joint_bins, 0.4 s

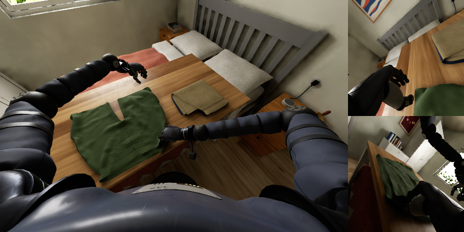R joints 66 32 -114 111 4 -10 54, 341 68 25, 5 39 -92, 10 91 39, 0, tips 16 41 126, 22 52 126, 8 52 126, -12 47 121, -28 49 109. L joints 69 43 -75 70 82 -40 -9, 701 236 132, 13 -8 -99, -84 52 -15, 33, tips 15 -23 124, 21 -71 125, 4 -71 125, -13 -72 122, -28 -74 109. Torso joints 728. Base. Head 3 57. Camera 120 4 626, 54 3 -84, 5 -100 0

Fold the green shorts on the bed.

134 129 127 134 133 125 128 0 128 128 128 128 128 128 128 128 128 128 128 128 128 128 128 132 129 128 130 128 124 130 89 128 128 128 128 128 128 128 128 128 128 128 128 128 128 128 120 128 128 128 128 128
